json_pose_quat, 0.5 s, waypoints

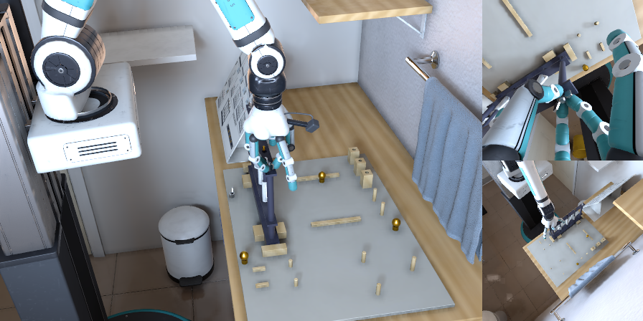R 432 -71 990, 0 0 -100, -100 4 0, 10, tips 0 -13 146, 89 -29 145, 7 11 145, -8 11 146, -89 -29 145. Camera 199 -989 1635, 15 82 -55, 97 -22 -6
{"arm": {"position": [0.432, -0.071, 0.990], "rotation": [0.001, -0.692, 0.722, 0.001], "gripper": 0.010, "thumb": [0.000, -0.013, 0.146], "index": [0.089, -0.029, 0.145], "middle": [0.007, 0.011, 0.145], "ring": [-0.008, 0.011, 0.146], "little": [-0.089, -0.029, 0.145]}}

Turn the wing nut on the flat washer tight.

{"arm": {"position": [0.432, -0.070, 0.991], "rotation": [-0.001, -0.746, 0.666, 0.001], "gripper": 0.014, "thumb": [0.000, -0.015, 0.145], "middle": [0.008, 0.013, 0.145], "ring": [-0.010, 0.013, 0.145]}}
